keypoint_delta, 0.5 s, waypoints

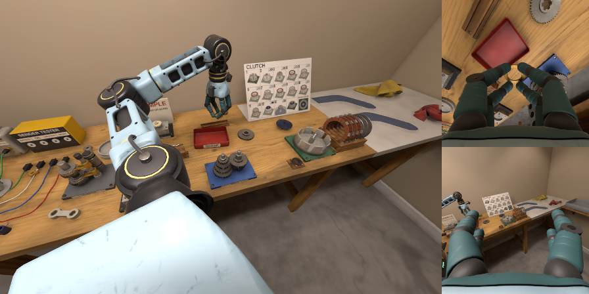R 417 46 -225, 20 7 98, 97 9 -21, 112, tips 19 -66 131, 19 66 131, -19 66 131, -19 -66 131. L -10 333 516, 0 100 1, 85 0 -53, 9, tips 20 11 131, 19 -15 131, -19 -12 131, -19 9 131. Base. Head 59 46. Camera 1395, 0 72 70, 100 0 0

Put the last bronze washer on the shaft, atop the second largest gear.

R500500500500500499500500499 L569512361485500495518500501t499491496i500514494m500514494r500486494 B500500500
